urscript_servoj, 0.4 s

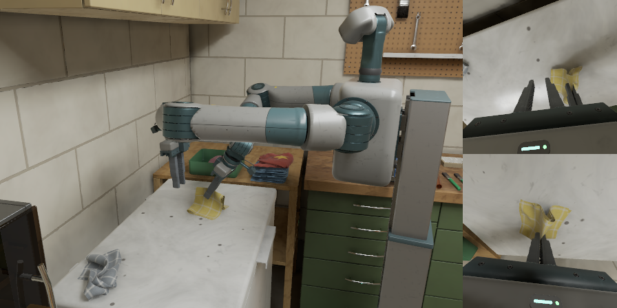R joints 89 9 -112 111 -131 81 -68, 593 35 67, 53 -1 -85, 0 100 -1, 3. L joints 93 27 -99 86 -83 85 60, 657 140 145, -7 0 -100, 3 -100 0, 30. Torso joints 765. Base. Camera -35 1243 665, 38 -87 -30, -91 -40 1
servoj([1.5498, 0.1584, -1.9503, 1.9418, -2.2821, 1.4077, -1.1845]) # right
rq_move(249) # right
servoj([1.6252, 0.4759, -1.7273, 1.4970, -1.4529, 1.4761, 1.0401]) # left
rq_move(196) # left
set_torso([0.765])
set_base([0.000, 0.000, 0.0000])

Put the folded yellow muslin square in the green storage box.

servoj([1.5949, 0.1758, -1.9214, 1.9708, -2.2340, 1.4185, -1.2081]) # right
rq_move(255) # right
servoj([1.6441, 0.6477, -1.7420, 1.5716, -1.4818, 1.4702, 0.9657]) # left
rq_move(190) # left
